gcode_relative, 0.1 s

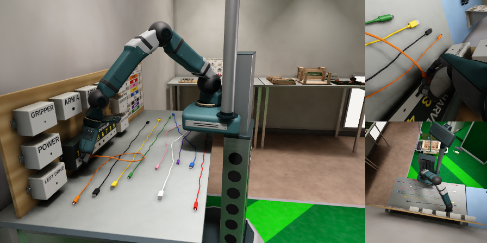R 432 461 60, 42 -30 -86, -19 90 -40, 3, tips 18 35 105, 18 60 109, 7 45 63. Base. Camera -210 1177 491, 31 -90 -31, -95 -32 -1

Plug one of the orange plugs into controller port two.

G91 G1 X-3.1 Y1.8 Z5.1 A0.0 B0.0 C0.5 S11.4
M100 (thumb) -0.1 -1.9 1.0
M100 (index) 0.1 1.2 0.6
M100 (middle) 0.0 0.0 4.0
